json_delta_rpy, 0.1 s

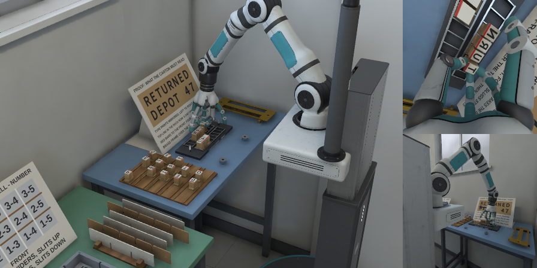R 557 -111 60, 1 15 -99, 91 -42 -5, 20, tips 0 -18 147, 89 -29 145, 12 15 147, -10 14 146, -89 -29 145. Base. Camera -392 1678 1220, 41 -76 -51, -88 -47 -1

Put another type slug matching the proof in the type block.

{"arm": {"position": {"x": 0.6, "y": -0.2, "z": -2.8}, "grip": 0.04}}
